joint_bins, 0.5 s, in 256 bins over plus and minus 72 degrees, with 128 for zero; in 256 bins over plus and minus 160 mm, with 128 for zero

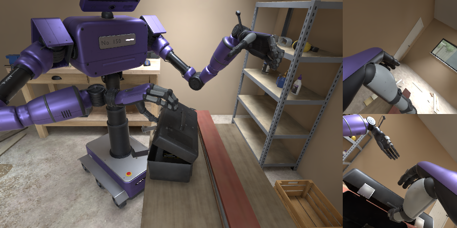R joints 50 58 -67 139 -14 -38 76, 669 -108 268, 60 46 -65, 52 40 76, 106, tips 26 16 218, 37 148 219, 7 148 219, -22 149 213, -48 152 191. L joints 53 15 4 100 58 -80 54, 902 242 533, 16 -93 -32, -99 -15 -6, 168, tips 26 18 216, 37 -182 218, 7 -183 219, -22 -184 213, -49 -181 180. Torso joints 402. Camera 1256 -712 733, -59 64 -49, 73 68 2

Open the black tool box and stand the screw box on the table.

155 112 129 119 190 105 93 132 128 137 128 128 122 128 128 124 128 128 122 128 128 122 128 128 128 128 128 128 128 128 255 128 128 128 128 128 128 128 128 128 128 128 128 128 128 128 129
